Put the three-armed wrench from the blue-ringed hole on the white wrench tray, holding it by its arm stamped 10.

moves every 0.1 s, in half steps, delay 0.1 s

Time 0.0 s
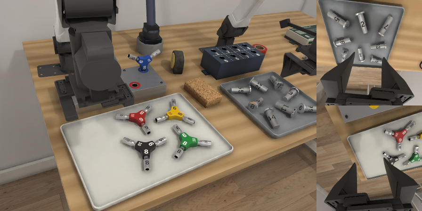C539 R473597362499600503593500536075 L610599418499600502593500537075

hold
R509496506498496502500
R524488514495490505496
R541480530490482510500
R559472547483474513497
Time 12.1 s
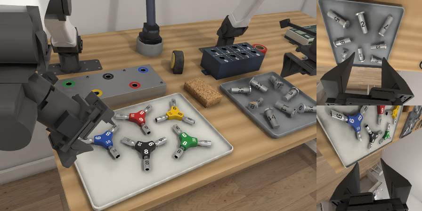C539 R482597342563577510564440548060 L610599418499600502593500537075

hold
hold
hold
hold
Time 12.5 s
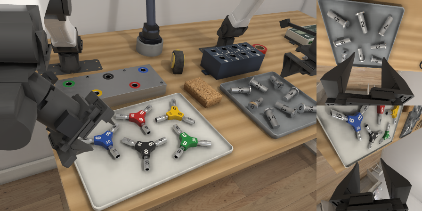C539 R482597342563577510564440548060 L610599418499600502593500537075

hold
hold
hold
hold
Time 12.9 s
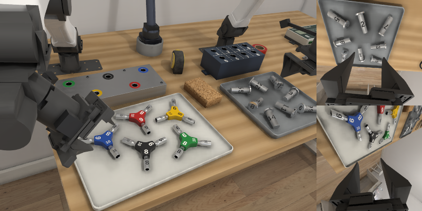C539 R482597342563577510564441548060 L610599418499600502593500537075

hold
hold
hold
hold
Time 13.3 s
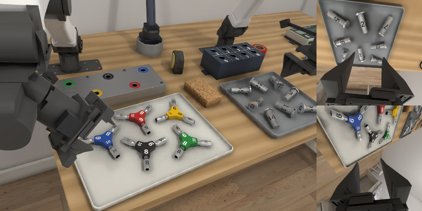C539 R482597342563577510564441548060 L610599418499600502593500537075

done
